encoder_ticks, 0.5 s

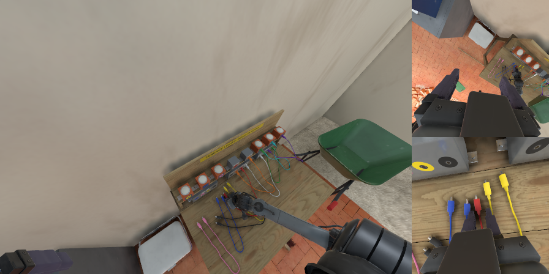R joints -24 29 -16 98 -9 -44 38, 322 -298 17, 39 0 -92, 0 -100 0, 25. L joints 162 43 -120 129 -77 53 -169, 321 210 653, 0 0 -100, 38 -92 0, 94. Torso joints 629. Base. Camera 221 -44 955, 50 -36 -79, -58 -81 0
1770,2381,1863,3163,1950,1547,2485,25,3893,2533,679,3520,1174,2646,128,94,629,0,0,2048

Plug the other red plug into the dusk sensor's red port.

1807,2368,1862,3138,1934,1537,2485,25,3894,2533,679,3520,1173,2646,128,94,629,0,0,2048
